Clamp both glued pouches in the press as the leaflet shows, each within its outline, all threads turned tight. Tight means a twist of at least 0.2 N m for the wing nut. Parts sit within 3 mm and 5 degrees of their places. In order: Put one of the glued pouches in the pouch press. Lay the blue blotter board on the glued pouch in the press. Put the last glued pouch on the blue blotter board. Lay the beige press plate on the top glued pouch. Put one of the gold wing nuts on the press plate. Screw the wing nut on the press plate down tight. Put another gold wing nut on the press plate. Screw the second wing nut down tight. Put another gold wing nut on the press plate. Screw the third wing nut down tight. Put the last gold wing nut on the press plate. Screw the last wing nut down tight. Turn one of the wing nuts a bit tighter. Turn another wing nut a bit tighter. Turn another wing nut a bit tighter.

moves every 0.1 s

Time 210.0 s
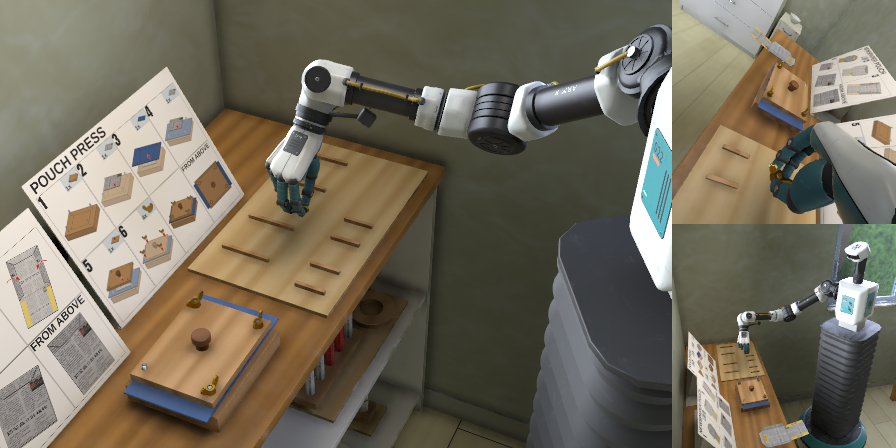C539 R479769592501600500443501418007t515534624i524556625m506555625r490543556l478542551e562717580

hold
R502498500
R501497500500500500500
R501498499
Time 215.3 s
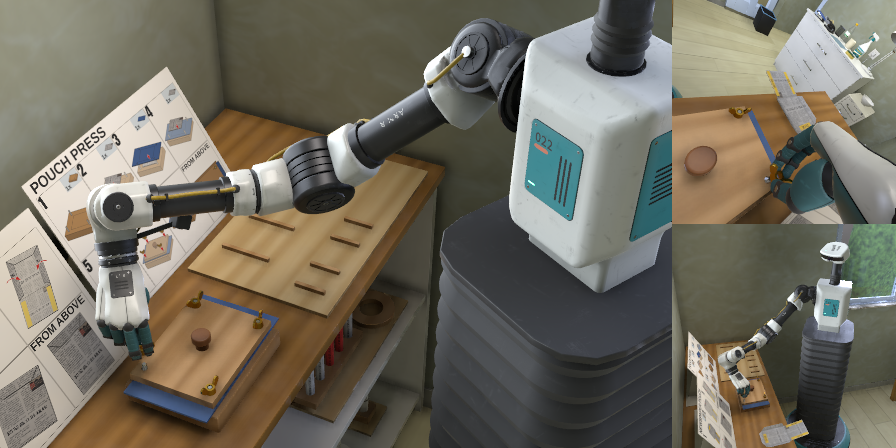C539 R419777518500600500518500402007t515534624i524556625m506555625r490543556l478542551e490722551

R501505498500497500500
R500511497500495500500
R501511496500496500500
R501507498
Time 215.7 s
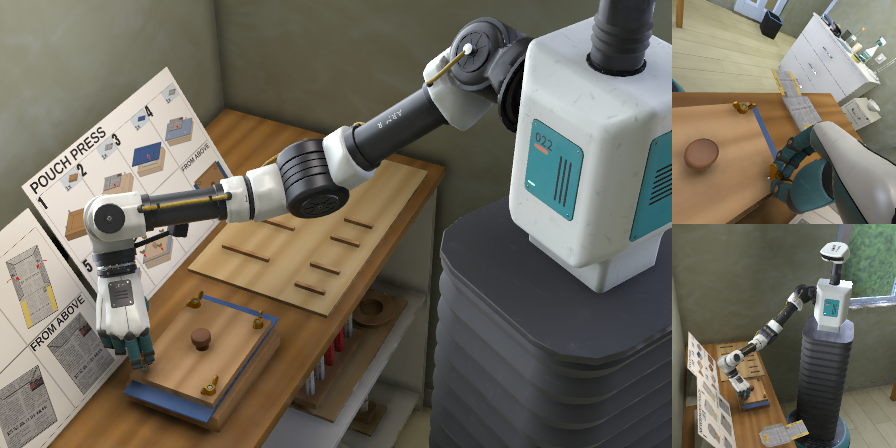C539 R419782517500600500522500403007t515534624i524556625m506555625r490543556l478542551e488720547

R502504499500499501500
R502502500
R502503500
R502502500
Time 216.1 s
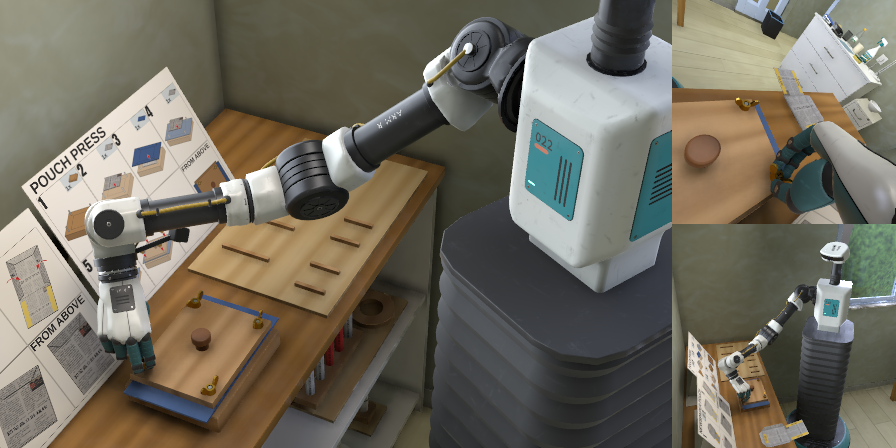C539 R419784517499600500523500403007t515534624i524556625m506555625r490543556l478542551e488720545

R501501500
R502499500
Rt500511497i499494498m500495498
hold
Rt500509498i499495499m500496499
Rt500503499i499498499m500499499
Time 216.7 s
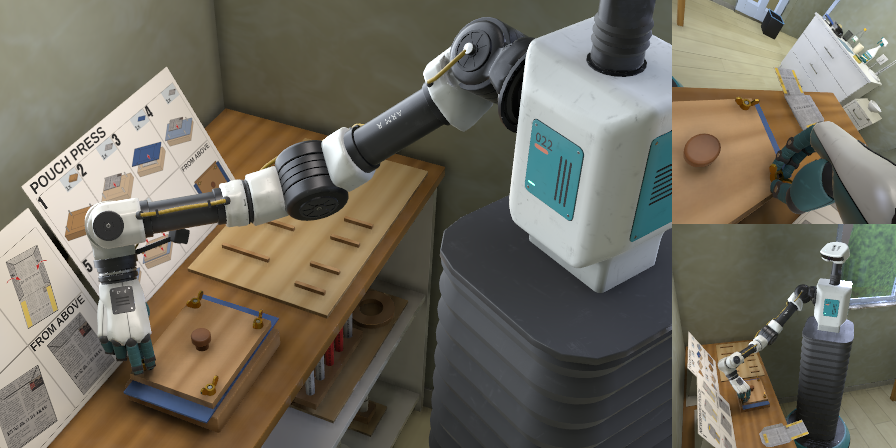C539 R419784517499600500523500403008t514533624i524556625m506556625r490543556l478542551e488720545

Rt500499500i500501500m500501500
Rt500497500i500503500m500503500
Rt500495500i500505500m500505500
Rt500486500i500515500m500516500r500498504l500499504
Rt501490500i500515500m500516500r500499503l500499503
